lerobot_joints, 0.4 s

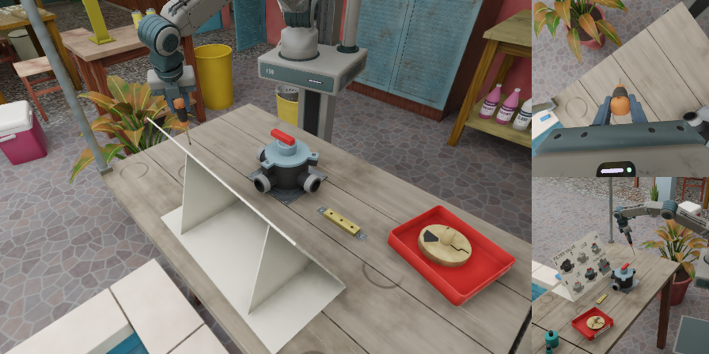R joints -15 57 -30 60 11 80 127, 672 -38 165, -24 -22 -95, -70 71 1, 30. Torso joints 592. Camera 1201 612 581, -63 -44 -65, -55 83 -3
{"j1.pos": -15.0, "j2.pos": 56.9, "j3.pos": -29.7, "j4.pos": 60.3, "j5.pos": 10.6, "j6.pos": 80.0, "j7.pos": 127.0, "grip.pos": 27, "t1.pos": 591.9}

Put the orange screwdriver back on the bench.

{"j1.pos": -12.3, "j2.pos": 54.2, "j3.pos": -24.7, "j4.pos": 66.2, "j5.pos": 18.4, "j6.pos": 67.0, "j7.pos": 123.8, "grip.pos": 22, "t1.pos": 591.7}
